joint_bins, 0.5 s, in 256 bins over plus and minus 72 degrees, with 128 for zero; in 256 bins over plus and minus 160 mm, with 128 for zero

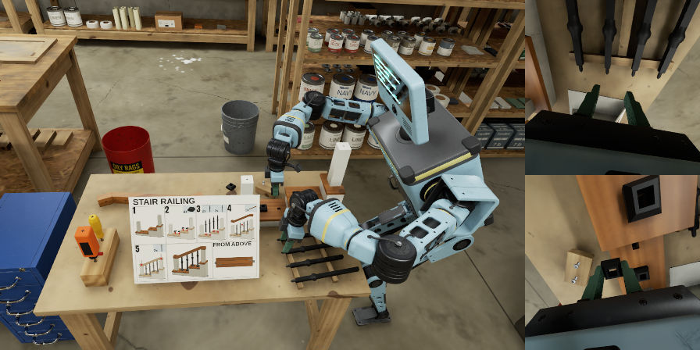R joints 131 17 -101 78 -80 83 -117, 581 -71 105, -4 0 -100, 6 100 0, 31. L joints 129 39 -99 99 83 -78 60, 581 192 99, 18 1 -98, 1 100 1, 44. Torso joints 287. Base. Camera 800 910 1058, -12 -74 -66, -99 11 7

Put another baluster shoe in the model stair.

126 117 126 127 125 123 134 0 128 128 128 128 128 128 128 102 128 128 128 128
